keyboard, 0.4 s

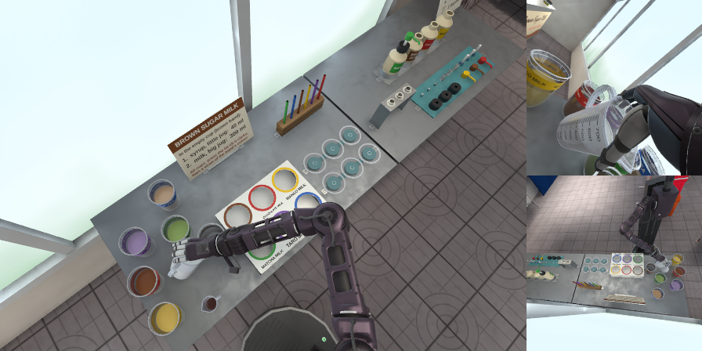R -212 987 123, -43 90 -1, -89 -43 -17, 81, tips 5 -13 101, 20 86 105, 2 86 105, -15 84 102, -25 97 79. Base. Camera 1186, 2 93 38, 100 -2 0

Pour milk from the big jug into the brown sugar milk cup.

> a1 w1 x9
